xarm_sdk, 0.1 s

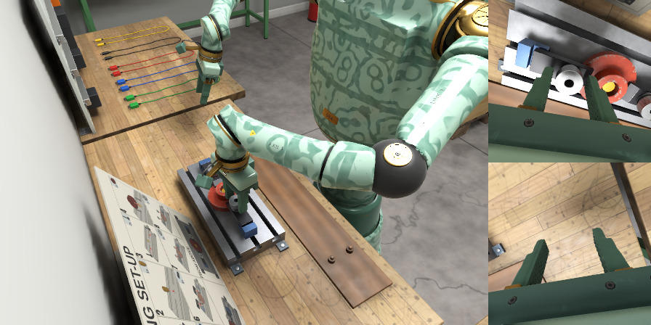R 392 -320 128, 30 -7 -95, -22 -98 0, 59. L 488 90 94, 0 0 -100, 13 -99 0, 43. Base. Camera 694 545 688, -33 -65 -69, -88 48 -3
right.set_servo_cartesian([391.7, -320.5, 127.7, -179.9, -17.6, -12.7])
right.set_gripper_position(454)
left.set_servo_cartesian([487.7, 90.4, 93.9, -179.8, 0.0, 7.6])
left.set_gripper_position(330)
base.move(0.0, 0.0, 0.0)

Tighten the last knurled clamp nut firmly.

left.set_servo_cartesian([487.3, 90.4, 94.1, -179.8, 0.0, 36.2])
base.move(0.0, -0.1, 0.0)
